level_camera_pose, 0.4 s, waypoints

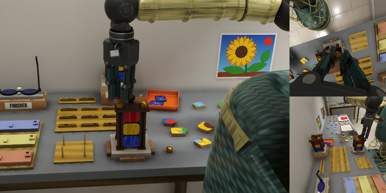R -50 429 1011, 0 100 0, -90 0 45, 25. Base. Camera 1426, 1 40 92, 100 -3 0
R487607503500600500410500545025 B500500500

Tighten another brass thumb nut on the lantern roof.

R487607503500600499407500463025
